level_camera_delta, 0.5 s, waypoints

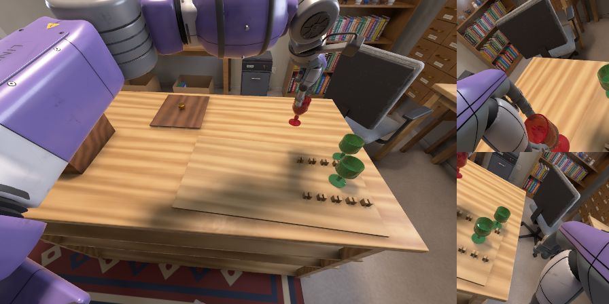R 404 168 39, 0 100 0, 34 0 94, 96, tips 15 -12 123, 21 106 124, 4 106 125, -13 107 122. L 202 237 410, 0 100 0, -62 0 -78, 23, tips 15 -21 124, 16 -72 125, 7 -45 63, -10 -43 56. Base. Head 20 48. Camera 459, 0 74 67, 100 0 0

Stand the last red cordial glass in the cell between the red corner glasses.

R500500500500500500500 L316504537500496500485t501487498i501513498m500500500r500501501 B500500500
